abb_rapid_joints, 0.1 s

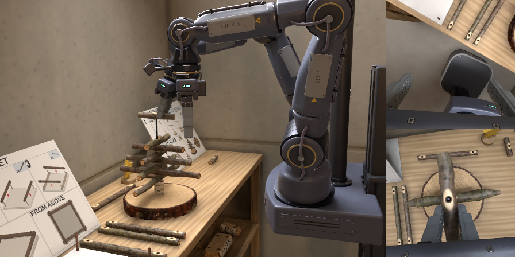R joints -45 37 -9 78 -28 65 53, 517 31 320, 36 -4 -93, -12 -99 0, 20. L joints -4 -7 -8 102 -21 83 18, 331 330 342, 0 0 -100, 34 -94 0, 110. Torso joints 537. Base. Camera 29 1238 535, 30 -93 -20, -95 -30 -2
T_ROB_R: MoveAbsJ [-45.3,36.8,-9.4,77.6,-27.5,64.5,52.7], vmax, fine, tool0;
T_ROB_R: g_MoveTo 20.3;
T_ROB_L: MoveAbsJ [-4.3,-6.9,-8.5,102.4,-21.2,83.4,18.0], vmax, fine, tool0;
T_ROB_L: g_MoveTo 110.0;
Set_torso [536.6];
Set_base [0.0,0.0,0.0];

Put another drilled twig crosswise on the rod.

T_ROB_R: MoveAbsJ [-44.9,38.1,-10.0,81.8,-28.3,59.3,54.6], vmax, fine, tool0;
T_ROB_R: g_MoveTo 0.3;
Set_base [-0.1,0.0,0.0];
